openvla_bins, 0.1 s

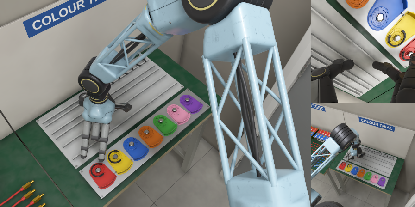R -194 84 1051, -10 59 80, -12 79 -59, 48, tips 0 -36 158, 30 125 157, 0 35 160, -30 122 159. Camera 951, 6 -58 -81

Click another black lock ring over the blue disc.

121 118 134 127 136 140 80 128 128 128 128 128 128 128 128 128 128 128 128
